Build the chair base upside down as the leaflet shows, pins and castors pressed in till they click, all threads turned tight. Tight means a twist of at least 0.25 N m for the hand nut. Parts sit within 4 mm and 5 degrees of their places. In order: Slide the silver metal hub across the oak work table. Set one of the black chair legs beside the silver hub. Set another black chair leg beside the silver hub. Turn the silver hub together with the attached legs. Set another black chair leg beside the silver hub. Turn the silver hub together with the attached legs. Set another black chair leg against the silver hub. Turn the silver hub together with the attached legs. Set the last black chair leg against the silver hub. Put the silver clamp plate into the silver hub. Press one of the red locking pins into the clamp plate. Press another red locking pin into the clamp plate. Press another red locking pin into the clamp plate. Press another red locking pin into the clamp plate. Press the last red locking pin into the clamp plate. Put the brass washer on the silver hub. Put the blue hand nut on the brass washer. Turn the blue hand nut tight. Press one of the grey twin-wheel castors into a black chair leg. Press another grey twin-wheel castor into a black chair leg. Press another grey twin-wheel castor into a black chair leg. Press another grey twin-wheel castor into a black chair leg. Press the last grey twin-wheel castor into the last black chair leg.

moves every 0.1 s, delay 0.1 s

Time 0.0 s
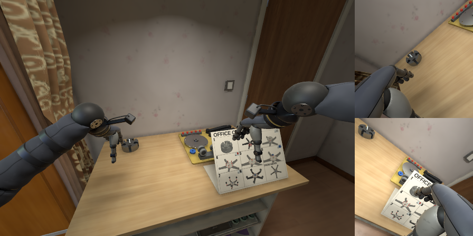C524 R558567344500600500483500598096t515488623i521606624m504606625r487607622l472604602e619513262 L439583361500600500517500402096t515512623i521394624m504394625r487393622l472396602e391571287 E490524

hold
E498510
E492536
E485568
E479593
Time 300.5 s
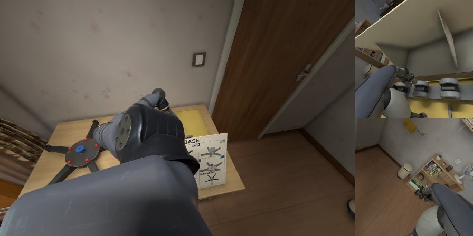C548 R621559191500600500595500531096t515488623i521606624m504606625r487607622l472604602e549505119 L495657367498600501445499584062t514492624i523415625m506415626r490460566l478461559e438601333 E572548

L558500496499525498500
L551504497499521498500
L536512498500514499500
L520516499500508499500
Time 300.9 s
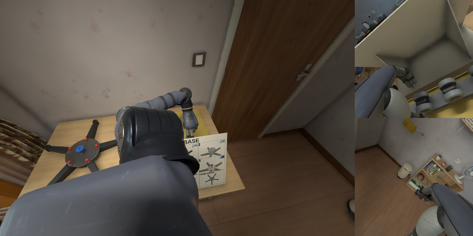C548 R621559191500600500595500531096t515488623i521606624m504606625r487607622l472604602e549505119 L516657365499600500475500597062t514492624i523415625m506415626r490460566l478461559e451600345 E572548

L508512499500503499500
hold
hold
hold
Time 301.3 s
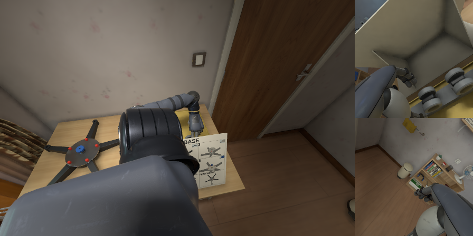C548 R621559191500600500595500531096t515488623i521606624m504606625r487607622l472604602e549505119 L521662365500600500482500598062t514492624i523415625m506415626r490460566l478461559e458602347 E572548

L500515499
L500530499
L500532500
L500525501
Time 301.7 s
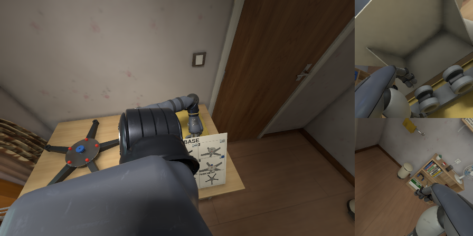C548 R621559191500600500595500531096t515488623i521606624m504606625r487607622l472604602e549505119 L521668365500600500482500598062t514492624i523415625m506415626r490460566l478461559e459604346 E572548

L500514500
hold
hold
hold
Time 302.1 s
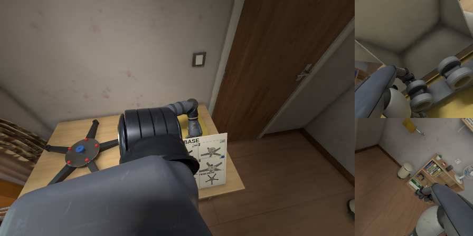C548 R621559191500600500595500531096t515488623i521606624m504606625r487607622l472604602e549505119 L521675365500600500482500598062t514492624i523415625m506415626r490460566l478461559e461606345 E572548

Lt501495500i500504500m500504500
Lt501487500i500512500m500512500
Li500512500m500512500
Lt500489500i500512500m500512500
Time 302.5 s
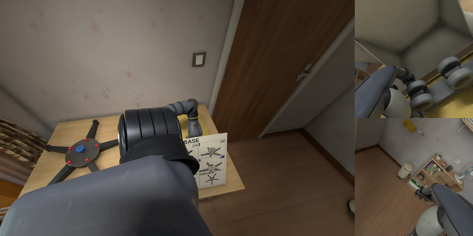C548 R621559191500600500595500531096t515488623i521606624m504606625r487607622l472604602e549505119 L521675365500600500482500598053t515488624i523420625m506420626r490460566l478461559e461606345 E572548

Lt500501500i501500500m500501499
Lt501485497i499506498m500507497r500500499l501500499
Lt503468491i498513496m500514494r500500497l501500497
Lt504458485i498520495m499520493
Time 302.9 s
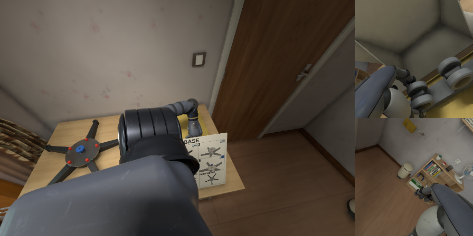C548 R621559191500600500595500531096t515488623i521606624m504606625r487607622l472604602e549505119 L521675365500600500482500598042t515483624i524426625m506426625r490460566l479461559e461606345 E572548

L500497500r500500497
L500486500t504459485i498522494m499522492r500500497l501500498
L497473500l501499498
L480467504500497500500t503460485r500500497l500499498
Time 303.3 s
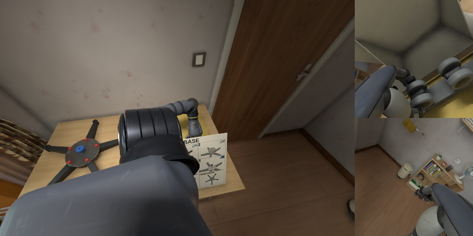C548 R621559191500600500595500531096t515488623i521606624m504606625r487607622l472604602e549505119 L521673365500600500482500598040t516481624i524426625m506426625r490460562l479460556e461606345 E572548

L462468509501492500500r500500497l500500498
L449474512502490501500
L444481513503489501500r500499497l500499498
L442485513504488501500
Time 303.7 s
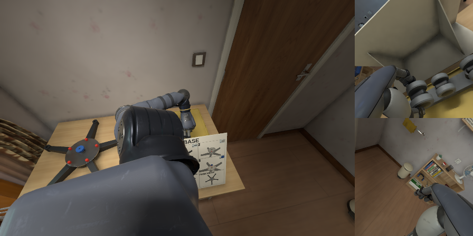C548 R621559191500600500595500531096t515488623i521606624m504606625r487607622l472604602e549505119 L507660369500600502473498596040t516481624i523426625m506426625r490460559l479460553e446598343 E572548

L442486512505488501500
L441489508506488502500
L440492502506487502500r499499499l500499499
L440496492505488501500
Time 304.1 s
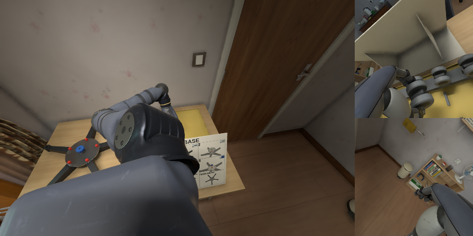C548 R621559191500600500595500531096t515488623i521606624m504606625r487607622l472604602e549505119 L482654374498600509456491590040t516481624i523426625m506426625r490459557l479459552e430594332 E572548

L441500483505488500500
L444505475504488500500
L448507469502489500500e485506445
L452510465500490499500e493511445
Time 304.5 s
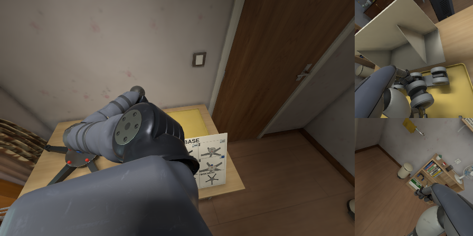C548 R621559191500600500595500531096t515488623i521606624m504606625r487607622l472604602e549505119 L457654368496599515441485579040t516481624i523426625m506426625r490458556l478458551e418592312 E572548

L454512462499490499500e495506449
L455511460497490499500
L456509458496490499500
L458508456495491498500
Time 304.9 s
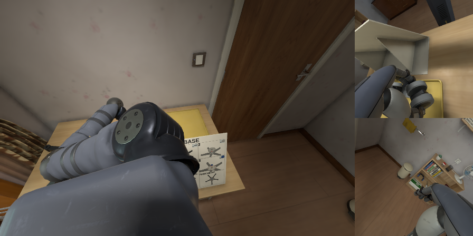C548 R621559191500600500595500531096t515488623i521606624m504606625r487607622l472604602e549505119 L437658352495599514429487569040t516481624i523426625m506426625r490458556l478458551e415594290 E572548

L461506454494491498500
L464503451494492499500
L467502449494493499500
L469501448494493499500
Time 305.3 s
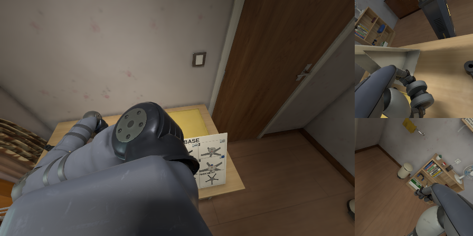C548 R621559191500600500595500531096t515488623i521606624m504606625r487607622l472604602e549505119 L420660332497600506420494560040t516481624i523426625m506426625r490458556l478458551e414589274 E572548

L471501448495493499500e507493467
L473503451496494500500e509498471
L477507457497496500500e509500476
L484512470499497500500e505500487
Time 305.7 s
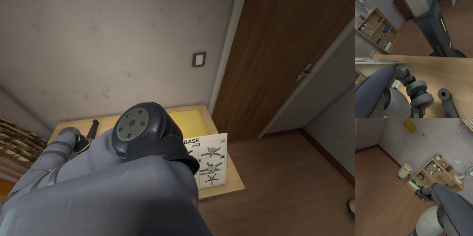C548 R621559191500600500595500531096t515488623i521606624m504606625r487607622l472604602e549505119 L407661310498600498415499552040t516481624i523426625m506426625r490458556l478458551e416586260 E572548

L491516483e502500496
L497512493
hold
hold
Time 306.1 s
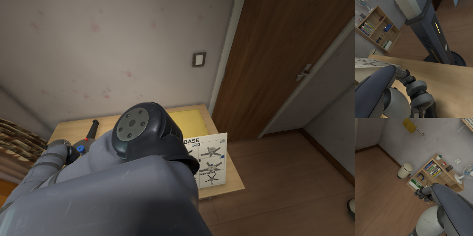C548 R621559191500600500595500531096t515488623i521606624m504606625r487607622l472604602e549505119 L402667301498600498413500550040t516481624i523426625m506426625r490458556l478458551e418587257 E572548

Lt502459485m500521493r500499499
L500500500499500501500
L499501501500500502500
L500502501501500502500
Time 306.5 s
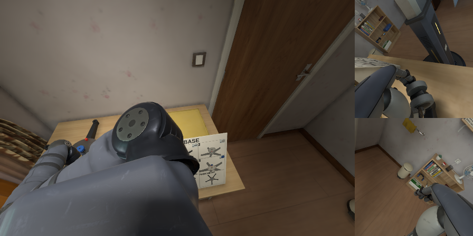C548 R621559191500600500595500531096t515488623i521606624m504606625r487607622l472604602e549505119 L402667301498600497413500550040t515481624i524426625m506426625r490457556l478458551e418587257 E572548

L500503500
L500504500500500501500
L500505500
L501505500t504460486i498521495e498499503
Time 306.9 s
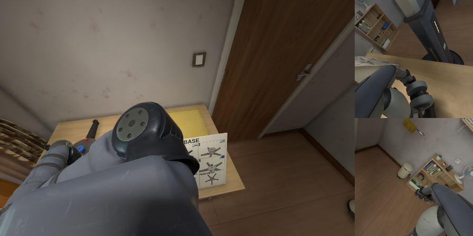C548 R621559191500600500595500531096t515488623i521606624m504606625r487607622l472604602e549505119 L402668301496600498413497550040t514481624i524426625m507426625r490457556l478458551e418587257 E572548

L501506501e498498502
L500505501
hold
Lt505461486m499521493
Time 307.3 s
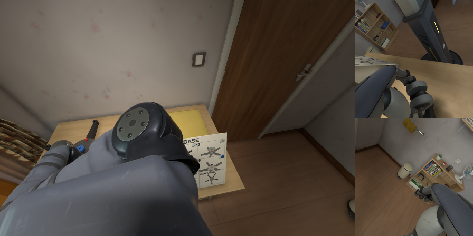C548 R621559191500600500595500531096t515488623i521606624m504606625r487607622l472604602e549505119 L402668301495600498413497550040t514481624i524426625m507426625r490457556l478458551e417586257 E572548

hold
L501501501
L500497501e502502498
L500497501
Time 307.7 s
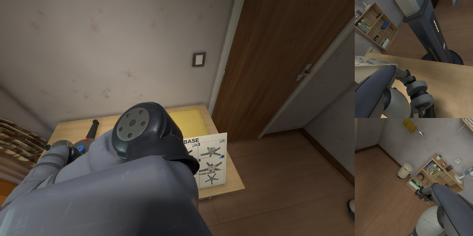C548 R621559191500600500595500531096t515488623i521606624m504606625r487607622l472604602e549505119 L402668301495600498413497550040t515481624i524426625m507426625r490457556l478458551e417586257 E572548

Lt504462487i498520495m499520493
hold
Lt504463487
L500499500
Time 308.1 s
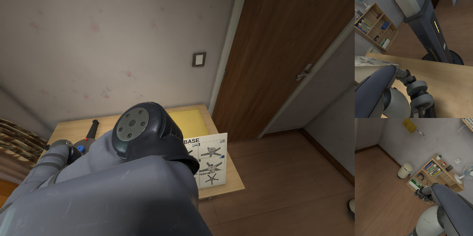C548 R621559191500600500595500531096t515488623i521606624m504606625r487607622l472604602e549505119 L402668301495600498413497550040t515481624i524426625m507426625r490457556l478458551e418586257 E572548

L500500500500500499500
Lt505463487
L501501500
L501502500
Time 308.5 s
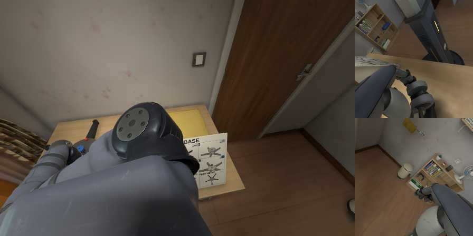C548 R621559191500600500595500531096t515488623i521606624m504606625r487607622l472604602e549505119 L403668301496600498413498550040t516481624i524426625m507426625r490457556l478458551e418586257 E572548

L501503500
L500504500
hold
hold
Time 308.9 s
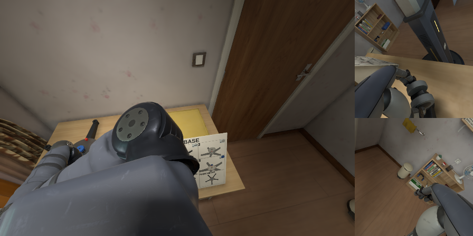C548 R621559191500600500595500531096t515488623i521606624m504606625r487607622l472604602e549505119 L403669301496600498413498550040t516481624i524426625m507426625r490457556l478458551e418587257 E572548

hold
L499503499e498498502
L498507497e497498503
L497508497e498499503
L498508499e499500503
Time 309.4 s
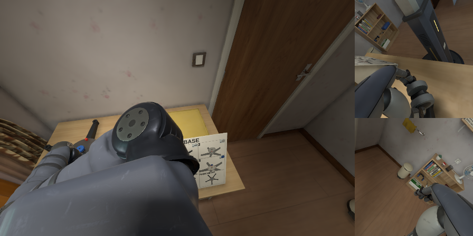C548 R621559191500600500595500531096t515488623i521606624m504606625r487607622l472604602e549505119 L402671300496600498413498550040t516481624i524426625m507426625r490457556l478458551e417586258 E572548

L499510500e498501506
L500513500e498501507
L500514500e498501507
L501517500e499504506
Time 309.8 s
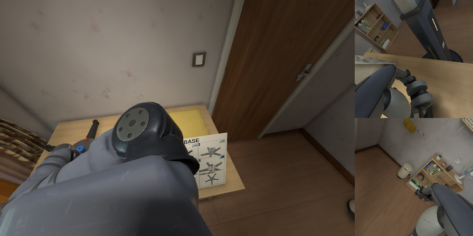C548 R621559191500600500595500531096t515488623i521606624m504606625r487607622l472604602e549505119 L401674300496600498413498550040t516481624i524426625m507426625r490457556l478458551e416586260 E572548

L500516500t503460486i497520495m498520493
Lt503458485
L499509501i497520494
L500503501e503506498
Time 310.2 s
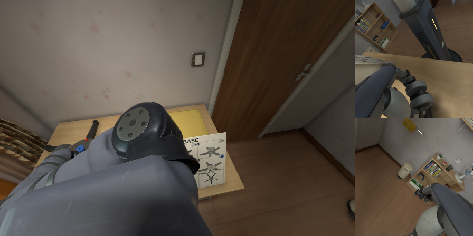C548 R621560191500600500595500531096t515488623i521606624m504606625r487607622l472604602e548505120 L401674301496600498413497550040t515482624i523427625m506427624r490457556l478458551e415585261 E572548

L500499501i498521495m500520493e505507496
L500496501e503504497
L500496500e501500498
Le500500499
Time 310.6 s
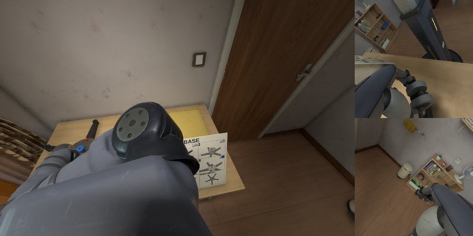C548 R621559191500600500595500531096t515488623i521606624m504606625r487607622l472604602e549505119 L402673300496600498413498550040t515482624i523427625m506427625r490457556l478458551e417587259 E572548

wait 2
Lt503468491i499516496m500516495
Lt501489498i500505499m500506498
Lt500501500i500499500m500499500
L500498500t500502500i499498500m500498500
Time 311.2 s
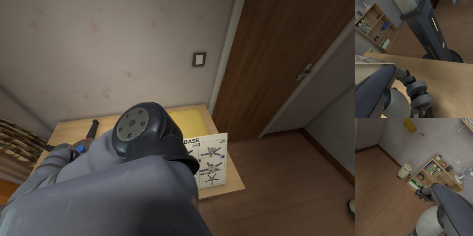C548 R621558191500600500595500531096t515488623i521606624m504606625r487607622l472604602e549505119 L402673300496600498413498550041t515482624i523427625m506427625r490457556l478458551e417587258 E572548

Lt500503500i499497500m500497500
Lt500504500i500496500m500496500
Lt500510500i500489500m500489500r500501504l501502503
Lt500507500i501492500m500492500r500501503l501503504
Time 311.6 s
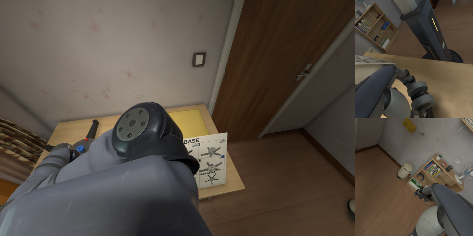C548 R621559191500600500595500531096t515488623i521606624m504606625r487607622l472604602e549505119 L402672300496600498413498550050t515487624i523422625m506422625r490457556l478458551e417586258 E572548

Lt500504500r500502507l500501504
Lr500501504l500501502
L500497500t500499500l500500502
L501483501r500500502e503499493
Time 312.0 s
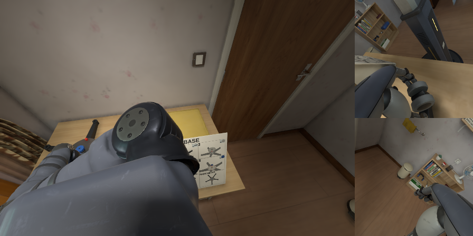C548 R621559191500600500595500531096t515488623i521606624m504606625r487607622l472604602e549505119 L402673300496600498413498550063t515493624i524415626m506415625r490460562l478460555e417586258 E572548

L503469505r500500502l500500502e504499490
L512470522500502500500r500500502e500501501
L521477541501504500500r500500502l500500502e493502518
L528487554502505501500r500500502e489502530
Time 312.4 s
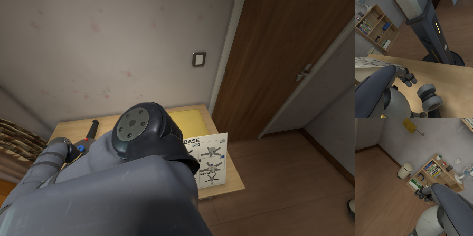C548 R621559191500600500595500531096t515488623i521606624m504606625r487607622l472604602e549505119 L404663304496600498414498551062t515492624i524415626m506415625r490460564l478460557e418586257 E572548

L530494557502506501500e493510535
L535497554503507501500l501500501e498517535
L540496550504508502500e501516533
L546494543504508502500
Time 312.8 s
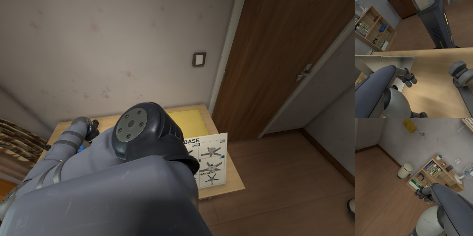C548 R621559191500600500595500531096t515488623i521606624m504606625r487607622l472604602e549505118 L417659327495600502419495558062t515492624i524415626m506415625r490460566l478460559e415590270 E572548

L550494539503509501500l500501501
L553494534501511501500
L555494532500512500500
L557495529499513499500e507508546
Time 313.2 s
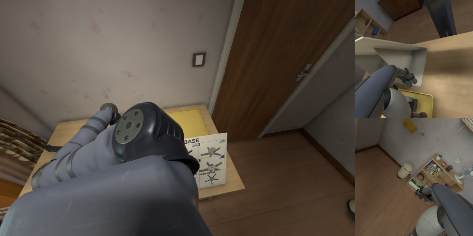C548 R621559191500600500595500531096t515488623i521606624m504606625r487607622l472604602e549505119 L441656346492599507430490570062t515492624i524415626m506415625r490460566l478461560e417597290 E572548

L559495525498515499500e510507550
L560496521497516498500
L561498518497517498500
L562500515497519498500e523500556
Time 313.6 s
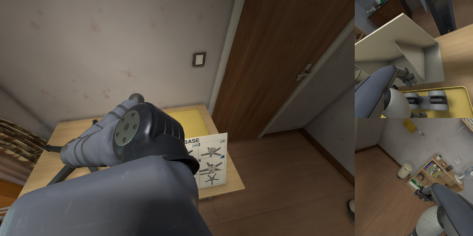C548 R621559191500600500595500531096t515488623i521606624m504606625r487607622l472604602e549505119 L466654356496600504447494585062t515492624i524415626m506415625r490460566l478461560e424600312 E572548

L562502512497520497500e525493558
L557505509497519497500e526487556
L550509507498517498500e530492547
L534515504499512498500e526500529
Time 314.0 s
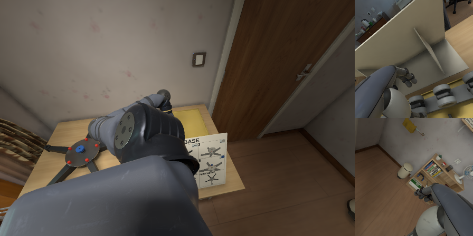C548 R621559191500600500595500531096t515488623i521606624m504606625r487607622l472604602e549505119 L489655360498600501470498595062t515492624i524415626m506415625r490460566l478461560e432597330 E572548

L520518502499507498500
L508513500500503499500
hold
hold
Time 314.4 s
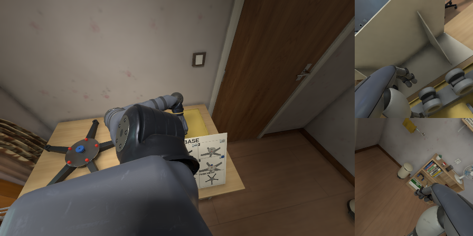C548 R621559191500600500595500531096t515488623i521606624m504606625r487607622l472604602e549505119 L499662361499600500482500598062t515492624i524415626m506415625r490460566l478461560e440598339 E572548

hold
L500516500
L500530500
L500532499
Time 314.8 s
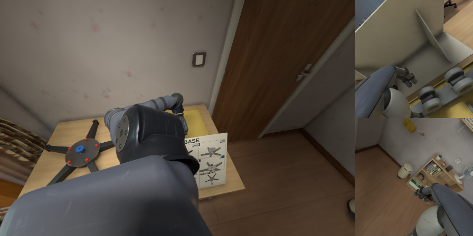C548 R621559191500600500595500531096t515488623i521606624m504606625r487607622l472604602e549505119 L500664361500600500482500598062t515492624i524415626m506415625r490460566l478461560e441598339 E572548

L500524500
L500514500
hold
hold
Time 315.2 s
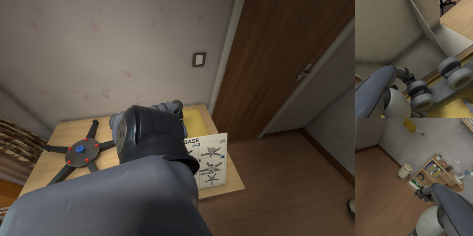C548 R621559191500600500595500531096t515488623i521606624m504606625r487607622l472604602e549505119 L499675361500600500482500598062t515492624i524415626m506415625r490460566l478461560e444602338 E572548

hold
Lt500491500i500508500m500509500
Lt500488500i500512500m500512500
Lt500488500i500512500m500512500
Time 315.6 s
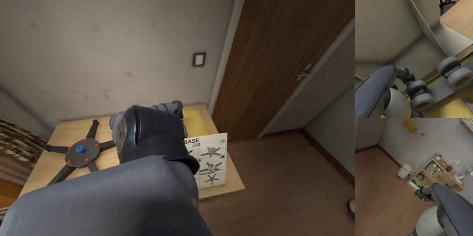C548 R621559191500600500595500531096t515488623i521606624m504606625r487607622l472604602e549505119 L499675361500600500482500598053t515488624i524419626m506419626r490460566l478461560e444602338 E572548

Lt500490500i500505500m500506500
Lt500495499i500503499m500503499l501500499
Lt502478495i499511497m499511496r500500497l501499498
Lt503464488i498519495m499518493l501500497
